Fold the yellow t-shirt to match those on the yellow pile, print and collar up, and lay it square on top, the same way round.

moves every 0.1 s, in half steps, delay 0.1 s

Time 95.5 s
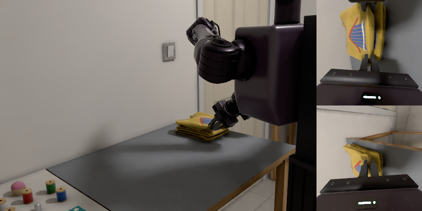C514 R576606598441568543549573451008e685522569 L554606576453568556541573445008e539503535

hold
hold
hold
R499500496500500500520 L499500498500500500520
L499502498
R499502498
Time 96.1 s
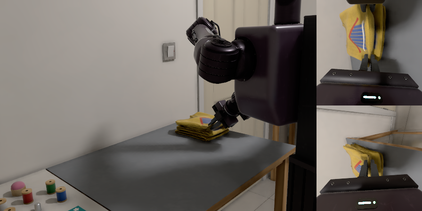C514 R575606598441568543549573451008e685522569 L554606576453569556541573445008e539503535

L501502496
hold
hold
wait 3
R500498498
R503494495 L503494495
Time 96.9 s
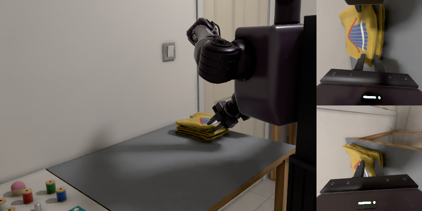C514 R575607598441568543549573451028e685522569 L554607576453569556541573445028e540503535

R509490490500500498500 L507488489499500498500
R512486486 L510486486
R512484484499500498500 L510484484499500498500
R512484486 L510484484
R511482488499500498500 L510482486499498498500
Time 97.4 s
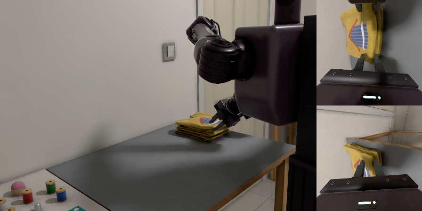C514 R578604596442569543550572451028e688521567 L556604573454570555542572444028e539501535

R511482488497500495500 L507480487497498497500e501482494
R512480493 L505480487e502474492
R509478496497500495500 L503478488497500497500e498472491
R508476500496500493500 L502476490493498494500e488468489
R505474503496502493500 L498474489492498492500e490462483
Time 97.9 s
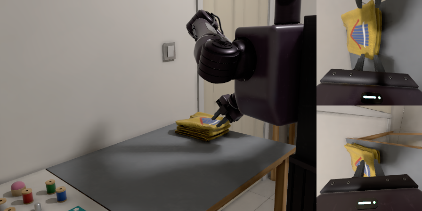C514 R581599594444572541552569449028e691519565 L558599570456572553544569442028e539496533

R505474503494502490506 L495474488494498492506e486456480
R506470501494500490500 L493472488492498492500e476464482
R508470502494500490515 L493470488492500492515e467472482
R508470502494500490500 L490470489492500492500e470468478
R505468503495502488523 L488468489491498494521e476460474
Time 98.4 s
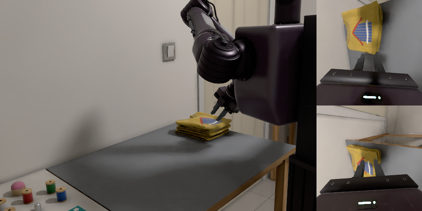C514 R584592595451579537557562445028e690514565 L557591568461579546550561438030e533485528

R505466505495502488500 L488468489492498492500e472466473
R507468504492500490509 L487468487492498492508
R505468503492500490500 L484468488492498492500
R507468506494502490509 L484470490492498492509
R507468506494502490500 L485470492492498492500
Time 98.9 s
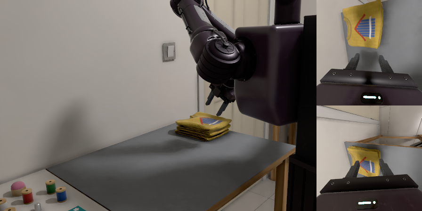C514 R586583597459585532562552441059e686507567 L554583565466586539555552434059e524476520

R507470506494500490508 L485470492491498494508
R506470508496500491500 L486472490491498494500
R506472508496500491509 L486472490493498494509
R504470509494502492500 L483472492493498494500
R504472509494502492508 L483472492493498494508
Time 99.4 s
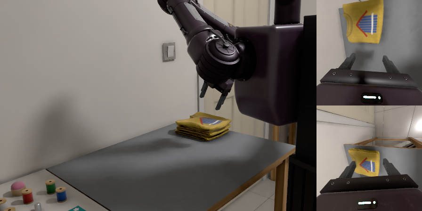C514 R588575600467590528566543438085e683502568 L550575564471590531559543431085e514473514

R503472511496500493500 L483474492493500494500
R503474511496500493508 L483474492495500495509
R503474513496500493500 L483474492495498495500e479492476
R501474513496500493509 L483476492493498494508e481492477
R502476511498500493500e477476503 L483478492495498495500
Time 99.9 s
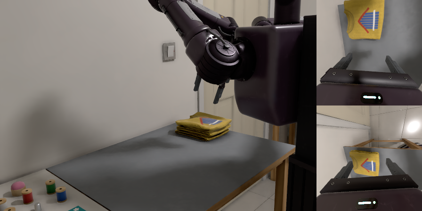C514 R589568604473594523568535436101e679498569 L545568562476594526562535430102e506471507

R503478511498500493500e477472501 L483480492495498495500
R503478513498500493500e477474501 L485480492495500495500
R501480513498500493500e473476502 L485480492495500495500
R502482511495502495500e477478501 L485482492495498497500
R500482508497502495500e480480499 L487484495497498497500
